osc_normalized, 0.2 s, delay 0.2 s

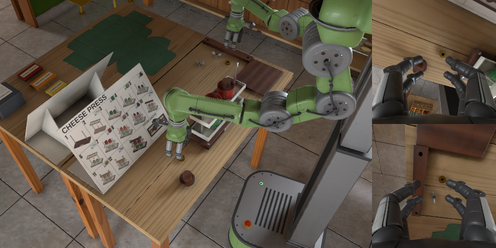R 464 -420 107, 0 0 -100, 3 100 0, 49, tips 19 -33 147, 18 32 146, -18 32 146, -18 -33 146. L 457 260 111, 0 0 -100, 10 -99 0, 44, tips 18 30 147, 18 -30 147, -18 -31 146, -18 30 146. Base. Camera 120 995 1203, 25 -60 -76, -92 -39 0

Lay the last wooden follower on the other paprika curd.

[-0.003, 0.007, 0.005, -0.004, 0.000, 0.000, 0.23, 0.000, 0.000, 0.000, 0.000, 0.000, 0.000, 0.000, 0.000, 0.000, 0.000, 0.000, 0.000, -0.003, 0.007, -0.001, -0.004, 0.000, 0.000, 0.30, 0.000, 0.000, 0.000, 0.000, 0.000, 0.000, 0.000, 0.000, 0.000, 0.000, 0.000, 0.000, 0.007, -0.017, 0.008]
